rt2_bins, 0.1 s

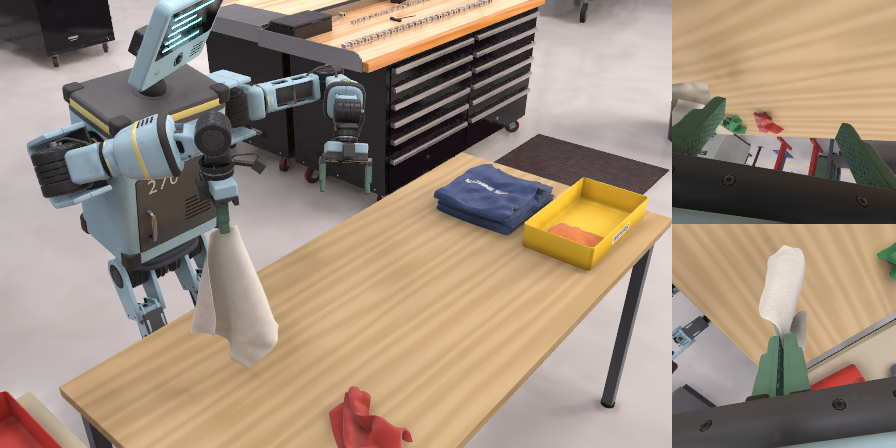R 504 -174 411, -1 0 -100, 92 -40 -1, 3. L 416 295 282, 35 -45 -82, 63 77 -15, 110. Base. Camera 1522 -909 1138, -59 62 -51, 73 68 -2

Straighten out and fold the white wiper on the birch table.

0 128 132 129 128 128 114 242 127 126 129 127 127 124 0 128 128 128
